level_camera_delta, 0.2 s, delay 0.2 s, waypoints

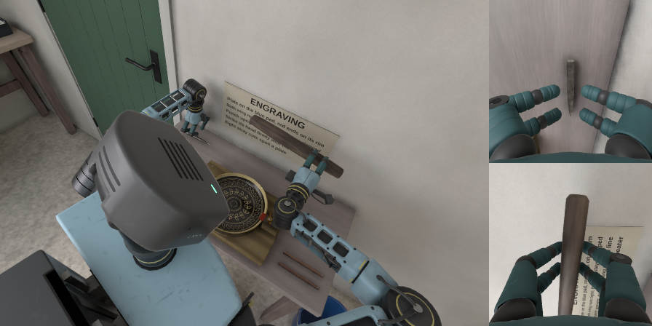R 304 565 471, 55 0 84, 2 100 -1, 18, tips 18 -14 130, 19 20 130, -19 17 130, -19 -18 130. L -110 813 782, 0 100 0, 49 0 87, 24, tips 19 20 109, 19 -20 109, -19 -20 109, -19 20 109. Base. Camera 855, 10 79 61, 99 -13 0

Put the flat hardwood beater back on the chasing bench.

R501500500500500501486t500525487i500453461m500459472r500547460 L500500500500500500587t500545522i500454522m500454522r500547522 B500500500
